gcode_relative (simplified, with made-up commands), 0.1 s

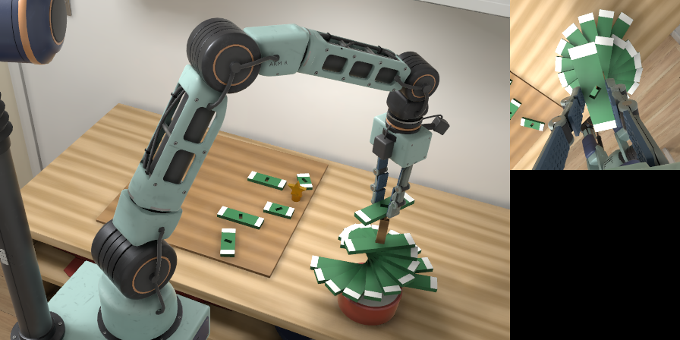R 413 -336 294, 0 0 -100, -55 -83 0, 33. Base. Camera -583 -447 1105, 73 29 -61, 39 -92 4

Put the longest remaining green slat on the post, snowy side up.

G91 G1 X-2.1 Y-2.0 Z-2.8 A0.0 B0.0 C0.0 S22.8
